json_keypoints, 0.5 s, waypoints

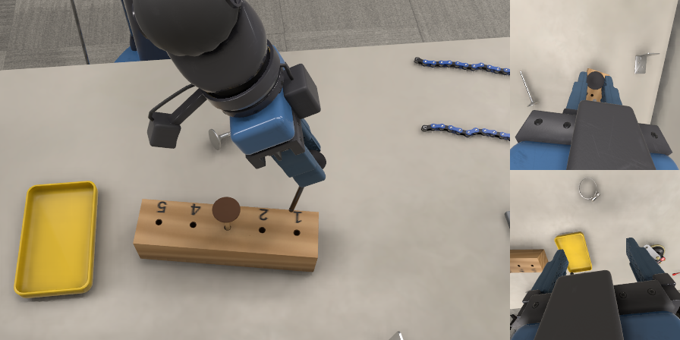R 696 -179 171, 0 0 -100, 0 -100 0, 94. L 612 207 173, 9 46 -88, 100 -3 9, 26. Camera 889 123 636, -50 6 -86, 10 100 1
{"right": {"points": [695.5, -178.9, 291.5, 695.5, -121.9, 171.4, 695.6, -235.9, 171.5]}, "left": {"points": [600.3, 151.8, 279.3, 634.3, 206.2, 175.4, 588.8, 207.6, 171.3]}}

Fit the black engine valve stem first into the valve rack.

{"right": {"points": [695.4, -179.0, 291.6, 695.3, -122.0, 171.6, 695.4, -236.0, 171.6]}, "left": {"points": [625.4, 122.5, 253.3, 647.7, 193.3, 158.4, 626.8, 196.9, 158.5]}}
